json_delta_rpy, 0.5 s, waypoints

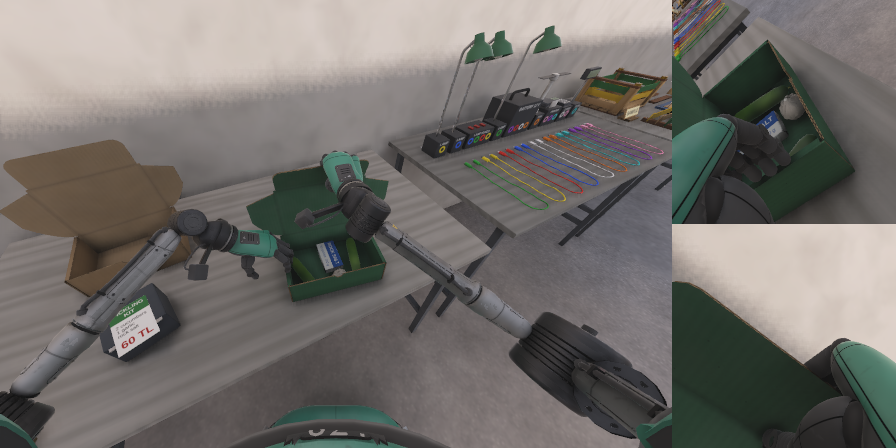R 583 19 1047, 70 19 -68, 66 19 73, 9, tips 14 33 125, 21 57 126, 4 57 125, -12 58 122, -28 60 109. L 426 160 876, 2 -6 -100, -27 96 -6, 62, tips 15 -8 124, 21 -85 126, 4 -84 125, -12 -86 121, -27 -88 109. Base. Head 0 43. Camera 103 -1 1378, 70 0 -72, 0 -100 0

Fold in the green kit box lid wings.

{"right": {"position": {"x": 29.2, "y": 6.7, "z": -13.7}, "rotation": {"roll": 6.7, "pitch": -22.7, "yaw": -1.9}, "grip": 0.00, "thumb": {"thumb_x": 1.2, "thumb_y": 9.0, "thumb_z": -2.3}, "index": {"index_x": 0.0, "index_y": 0.1, "index_z": 0.0}, "middle": {"middle_x": 0.0, "middle_y": -0.4, "middle_z": 0.5}, "little": {"little_x": 0.0, "little_y": -2.0, "little_z": 1.0}}, "left": {"position": {"x": -0.7, "y": 2.0, "z": -11.1}, "rotation": {"roll": 1.5, "pitch": 1.3, "yaw": 0.0}, "grip": 0.68, "thumb": {"thumb_x": 0.2, "thumb_y": -1.0, "thumb_z": -0.3}, "index": {"index_x": -0.1, "index_y": -0.5, "index_z": -0.7}, "middle": {"middle_x": -0.6, "middle_y": -7.2, "middle_z": 3.0}, "ring": {"ring_x": 0.0, "ring_y": 0.7, "ring_z": 0.0}, "little": {"little_x": 0.3, "little_y": 0.8, "little_z": 0.0}}}
